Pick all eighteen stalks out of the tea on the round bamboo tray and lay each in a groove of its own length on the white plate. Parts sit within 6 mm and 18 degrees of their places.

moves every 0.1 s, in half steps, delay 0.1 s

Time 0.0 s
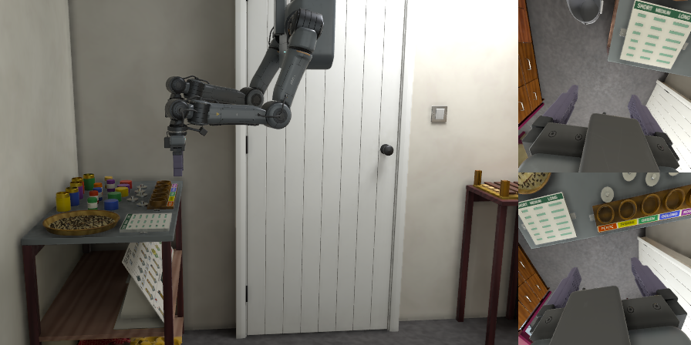C511 R415576807500600500489500599094e489537856 L431593711500600500489500599094e514545745

hold
B501501504
B502504516
B504508531
B506513545
B507516556
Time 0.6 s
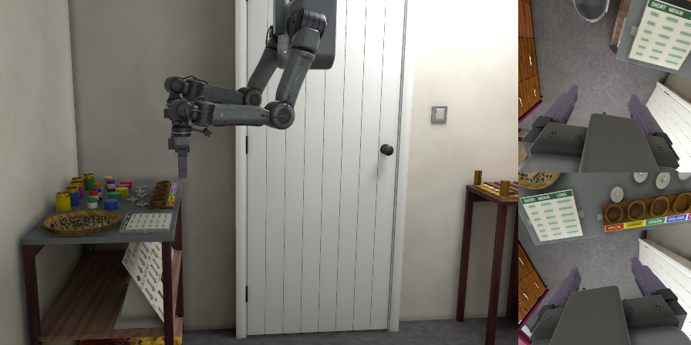C511 R415576796500600500482500598094e487537852 L438593701500600500482500598094e517545742

B508518564
B508519569
B508519570
B508518567
B507517561
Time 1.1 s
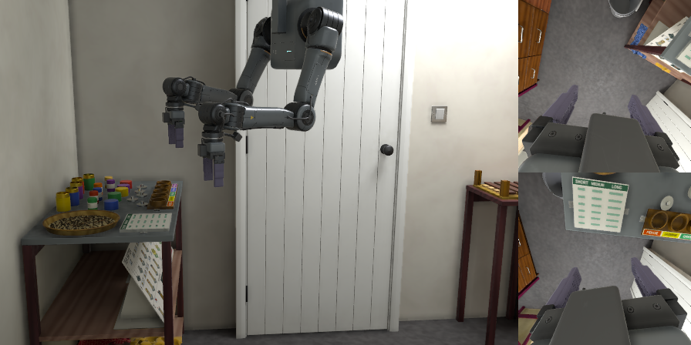C511 R422576757500600500460500592094e478537826 L465593670500600500460500592094e535545728

B506515552
B505511540
B504507526
B502503512
B502501509
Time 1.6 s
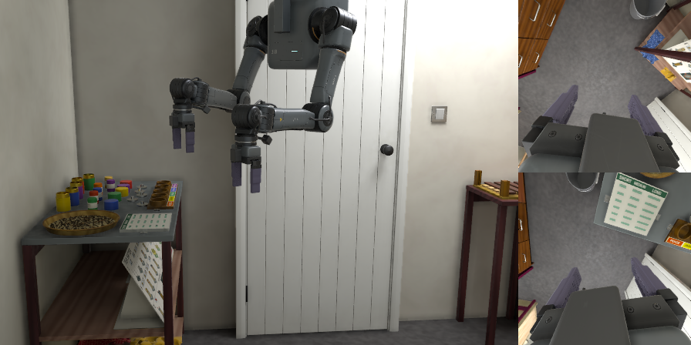C511 R433576728500600500444500583094e476537806 L492593650500600500444500583094e549545720

B504503519
B508506534
B512510549
B515512560
B516513566
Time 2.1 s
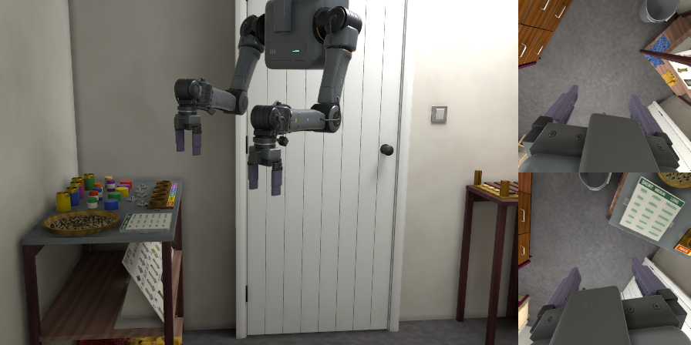C511 R441576710500600500435500576094e475537795 L509593640500600500435500576094e556545717

B516513570
B516513570
B516513566
B514512558
B511509548
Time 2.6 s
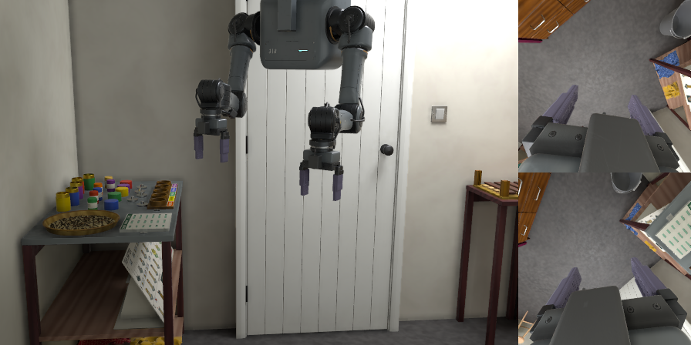C511 R465576676500600500417500556094e476537767 L549593626500600500417500556094e575545712

B508506535
B505504520
B502502509
B503500511
B508501525
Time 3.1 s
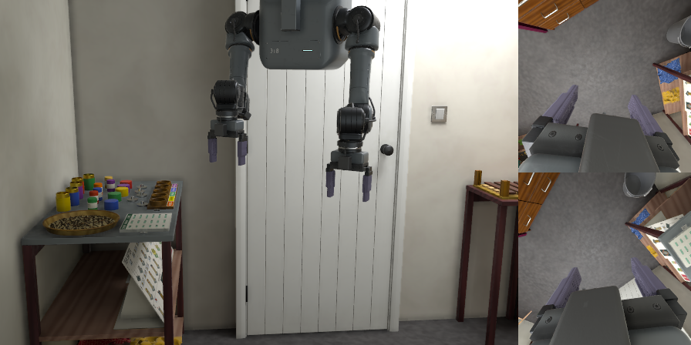C511 R477576665500600500412500548094e479537754 L564593623500600500412500548094e584545711

B513502541
B516504553
B519504562
B520505568
B521505571
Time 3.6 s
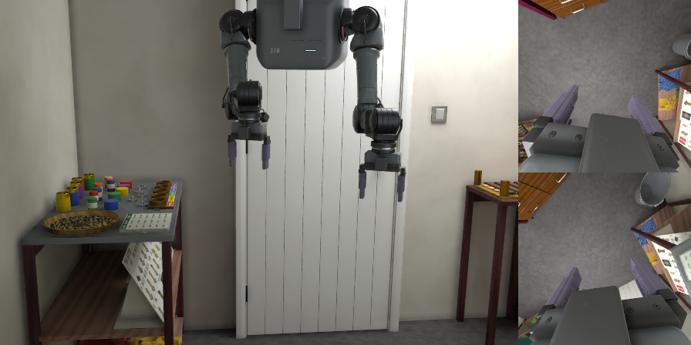C511 R497576647500600500405500531094e481537738 L591593622500600500405500531094e592545712

B520505569
B519504564
B516503554
B513503543
B509502529
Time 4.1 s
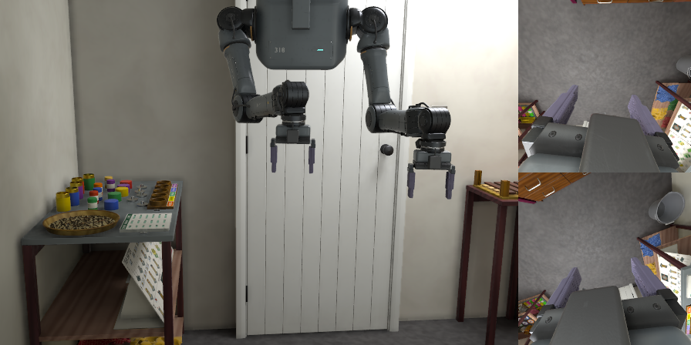C511 R527576630500600500400500507094e491537714 L625593629500600500400500507094e605545717

B504501514
hold
hold
hold
hold
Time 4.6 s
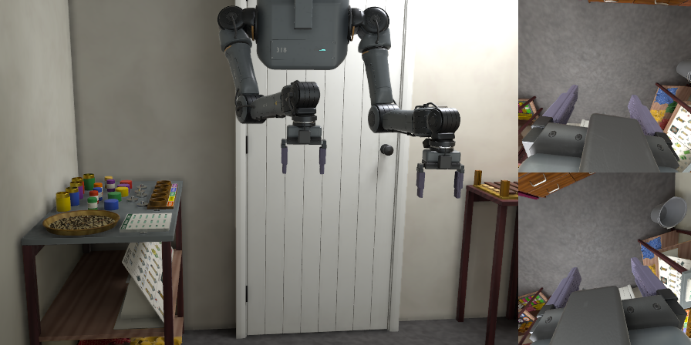C511 R532576628500600500400500503094e494537709 L630593631500600500400500503094e608545718

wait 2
R497502500
R492504496496502501500
R484508492494504502500
R476512488491506502500
R468516484488508501500
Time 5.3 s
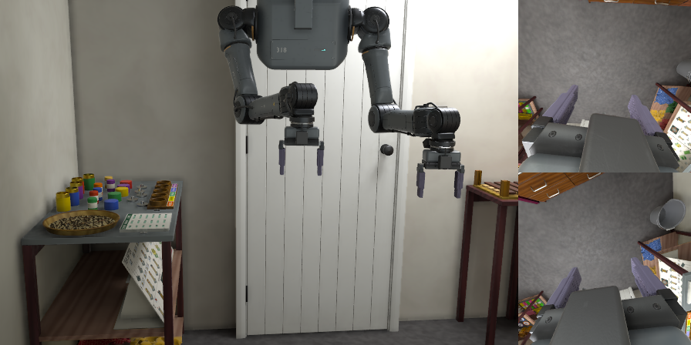C511 R530578627499600497400499505094e493538709 L630593631500600500400500503094e608545718

R463520483485508503500
R455520479481508504500
R449520478480510503500
R442520475478512504500
R437520475474510505500
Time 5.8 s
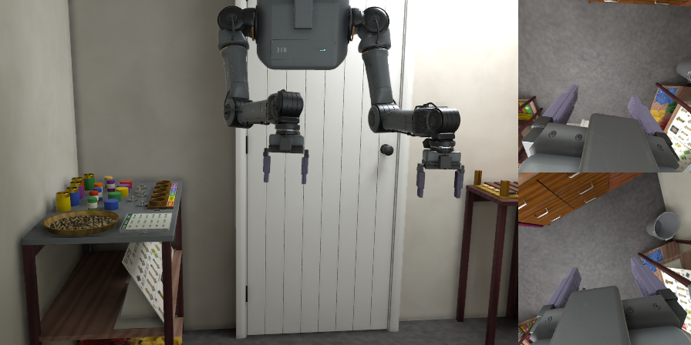C511 R520582622496598483401499513094e484541713 L630593630500600500400500503094e608545718

R431518476471508504500
R427514479469508505500
R427506479466508505500e428508533
R429500480466504505500e423504534
R428496483466500505500e422498535
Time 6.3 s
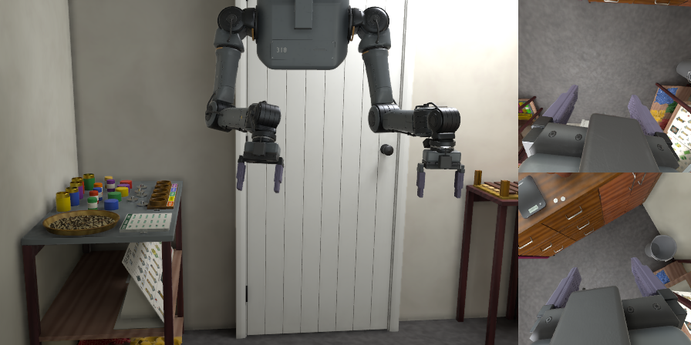C511 R499586615489588454403500522094e467545721 L630593630500600500400500503094e608545718

R431490486466496505500e419492535
R436484490468492506500e416486531
R441482494470490510500e416478527
R446480497473486510500e415470523
R447478502477482512500e414462518
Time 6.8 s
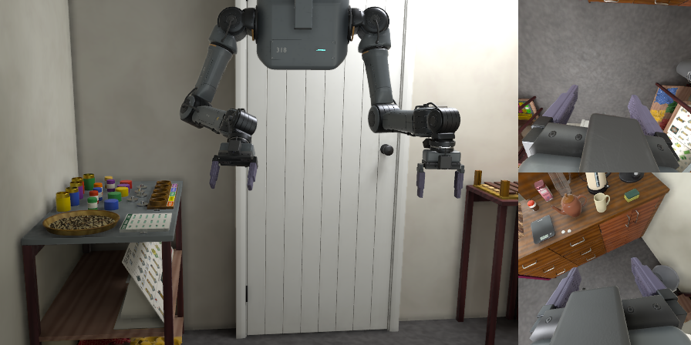C511 R481582612488569429401499516094e445542729 L630593630500600500400500503094e608545718

R446480505479480513500e413454514
R446484507485478513500e414444511
R445486513489478515500e417438511
R441490521493478515500e421430514
R440494529495476514500e423424517
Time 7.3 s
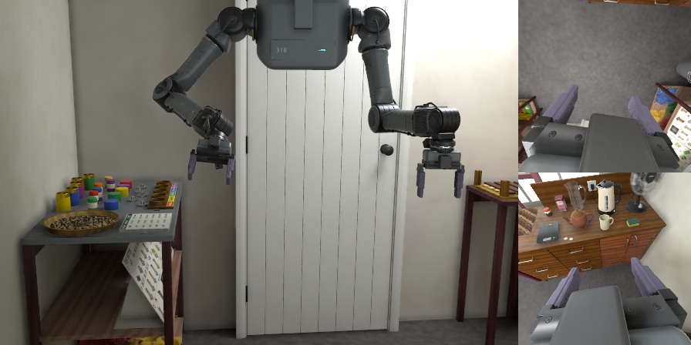C511 R466578614496556417401488497094e421528732 L630593630500600500400500503094e608545718

R437496536498476511500e427418519
R434498546503478510500e433414520
R429498552505480511500e441410521
R427500559508482511500e447406526
R421498565512484509500e454402529
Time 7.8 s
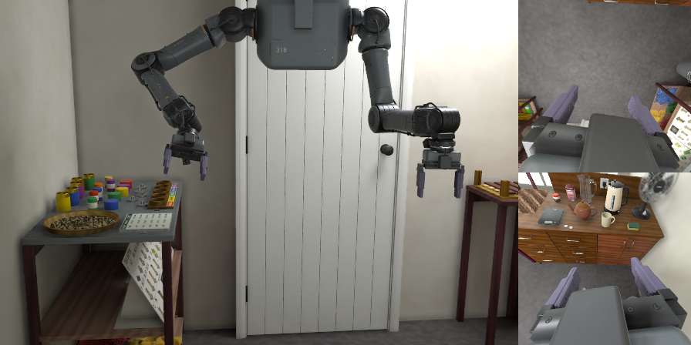C511 R447577626507557418406477476094e402505738 L630593630500600500400500503094e608545718

R420498574515486507500e461398531
R416494579515488507500e471402531
R417490583516490505500
R417490590520492503500
R417484593521496502500
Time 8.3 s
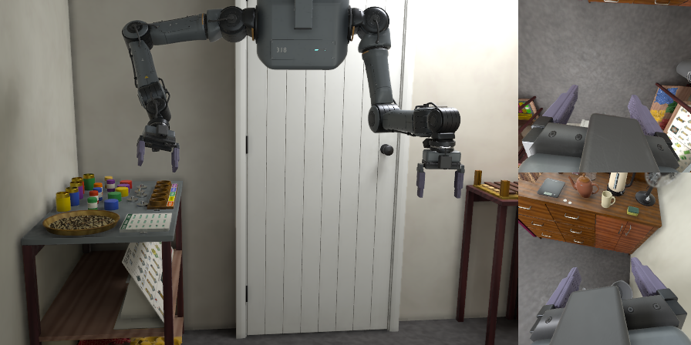C511 R424575648512569429411476462094e392478747 L630593630500600500400500503094e608545718

R419478596521500502500e500402537
R423472598520502500500e507410540
R428468598519506499500e513414545
R433466598519508499500
R441464598519508499500
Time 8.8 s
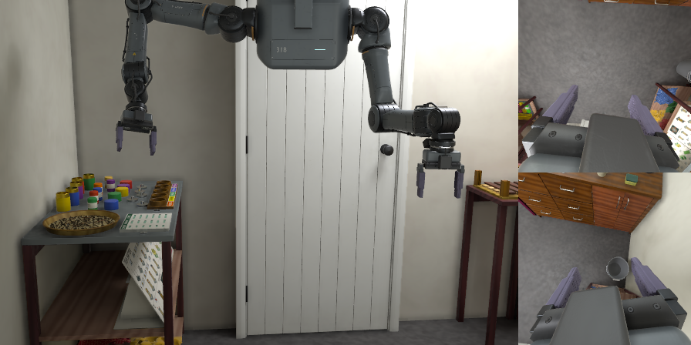C511 R403568675510581443410483460094e393451757 L630593630500600500400500503094e608545718

R447462596518510497500e526426535
R453460591516512498500e530434538
R459458587515512497500e533438535
R467458584514512495500e534442532
R472460577512514496500e534448530
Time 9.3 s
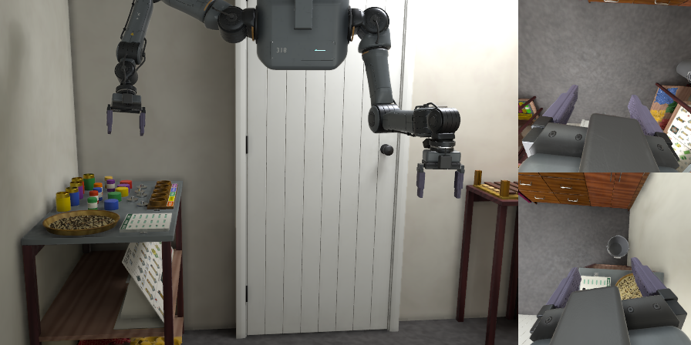C511 R389556701507589455406491468094e401431767 L630593630500600500400500503094e608546718

R477462574510514497500
R482464567509512496500
R487466559509512496500
R491470551508512497500
R494472546505510496500
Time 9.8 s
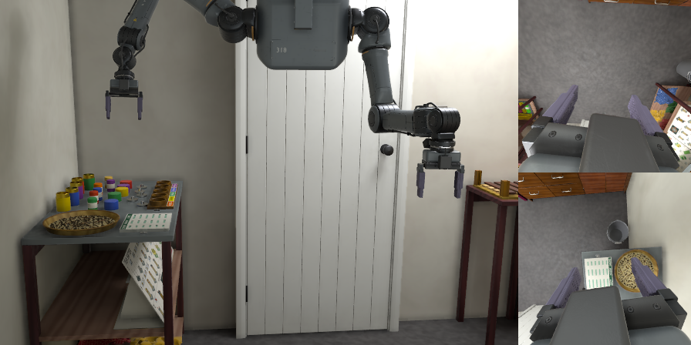C511 R384547718505593462402496478094e410418774 L630593630500600500400500503094e608545718

R495476541505510496500
R496480532503508498500
R499484526503506498500
R499488518502504499500e512492513
R499492513502504499500
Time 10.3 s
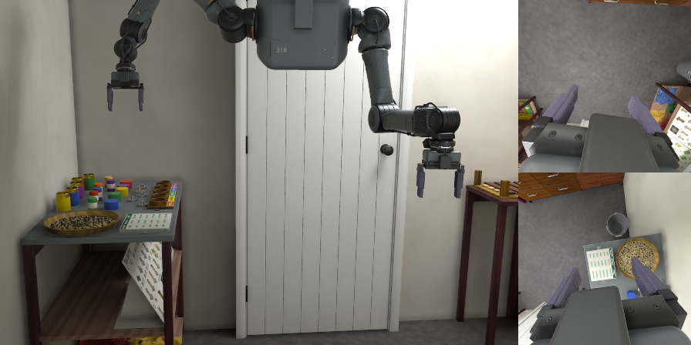C511 R383540729504594466401500487094e416412778 L630593630500600500400500503094e608545718

R500498507
R500500503500500500500
hold
hold
hold
R500506500e500506500 L500506500e500506500
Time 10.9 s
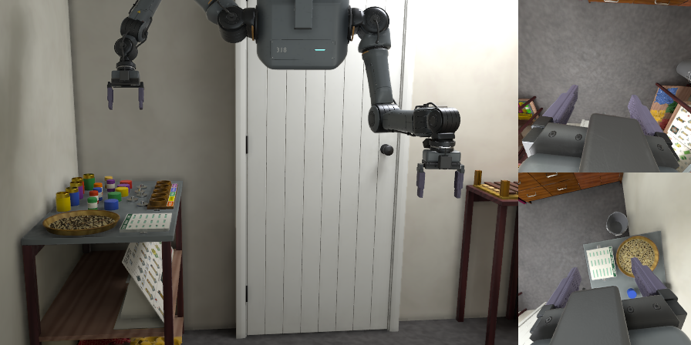C511 R383540730504594466401500488094e418411780 L630593630500600500400500503094e608545718

R500514500e500514500 L500514500e500514500
R500520500e500522500 L500520500e500522500
R500528500e500528500 L500526500e500530500
R500534500e500536500 L500534500e500536500
R500542500e498540501 L500542500e500540500
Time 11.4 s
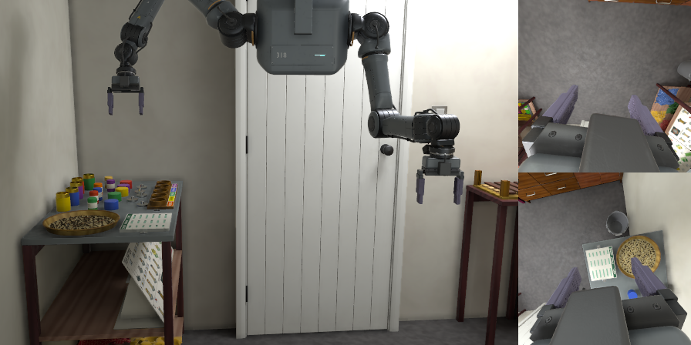C511 R383545730504594466401500488094e417416779 L630599630500600500400500503094e608550718

R500548500e494546499 L500548500e500540500
R500548500e494546499 L500548500e500540500
R500544500e497542500 L500544500e500540500
R500540500e500540500 L500540500e500540500
R500538500e500538500 L500538500e500540500
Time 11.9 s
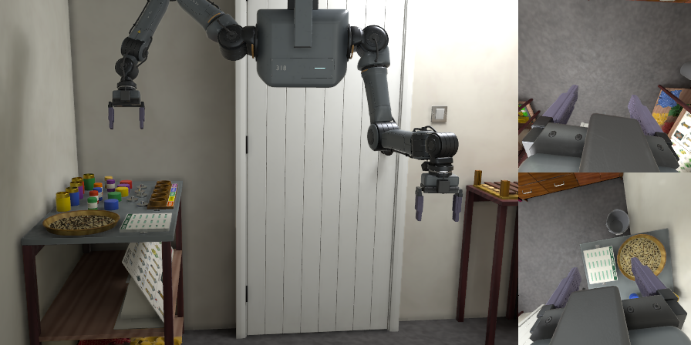C511 R383557730504594466401500488094e416428779 L630610630500600500400500503094e607561718

R499538498e500540500 L500540500e500540500
R500540500e500540500 L500542500e500540500
R500538500e500540500 L500538500e500540500
R500540500e500540500 L500538500e500540500
R500540500e500540500 L500540500e500540500
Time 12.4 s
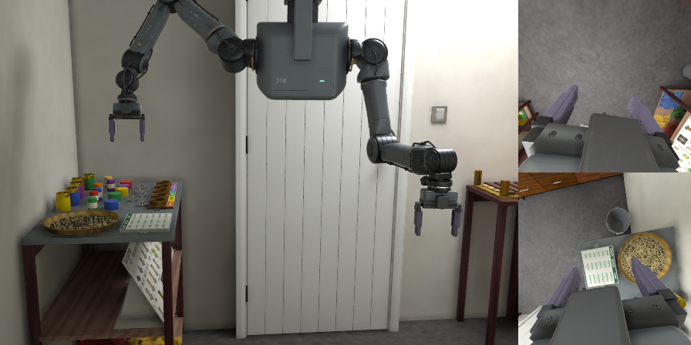C511 R383569730504594466401500488094e416439779 L630623630500600500400500503094e607572718

R500538500e500538500 L500538500e500540500
R500536500e503538500 L500538500e500540500
R500540500e500540500 L500540500e500542500
R500540500e500542500 L500540500e500542500
R500542500e500542500 L500542500e500542500
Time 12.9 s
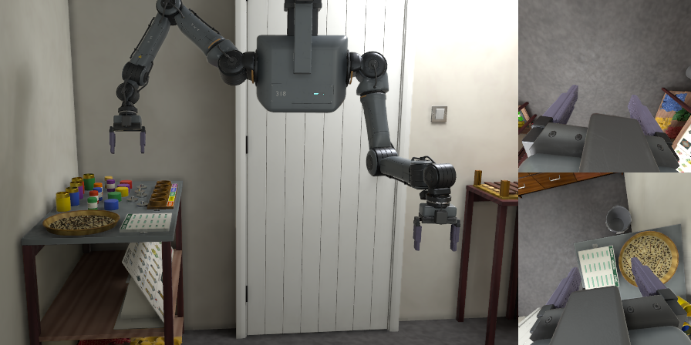C511 R383580730504594466401500488094e417450779 L630634630500600500400500503094e607583718

R500544500e497544500 L500544500e500542500
R500542500e499542498 L500542500e500540500
R500538500e500538500 L500538500e500540500
R500540500e500540500 L500540500e500540500
R500538500e501540502 L500538500e500540500
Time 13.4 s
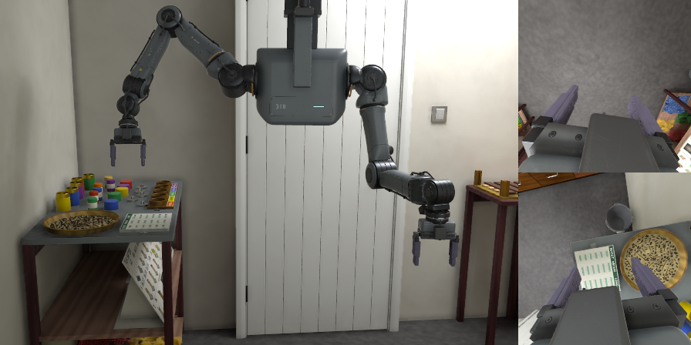C511 R383592730504594466401500488094e416462779 L630645630500600500400500503094e607595718

R500538500e500540500 L500538500e500540500
R500540500e500540500 L500540500e500540500
R500542500e500540500 L500540500e500540500
R500540500e500540500 L500542500e500540500
R500538500e500538500 L500540500e500540500
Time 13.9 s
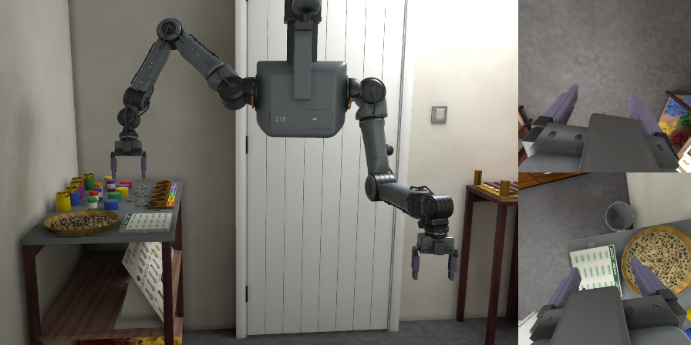C511 R383602730504594466401500488094e416473779 L630655630500600500400500503094e607606718

R500538500e500538500 L500538500e500540500
R500540500e500540500 L500538500e500540500
R500540500e500540500 L500540500e500540500
R500538500e500540500 L500540500e500540500
R500536500e503538500 L500536500e500540500
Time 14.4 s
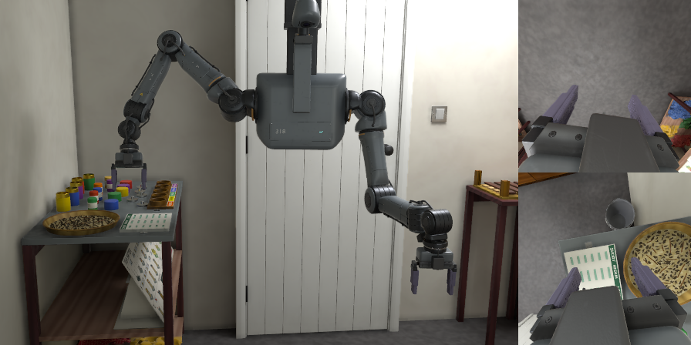C511 R383614730504594466401500488094e416484779 L630667630500600500400500503094e607617718

R500532500e506534501 L500530500e500540500
R500524500e506528501 L500522500e502534499
R500516500e503518500 L500516500e502522499
R500508500
L500504500
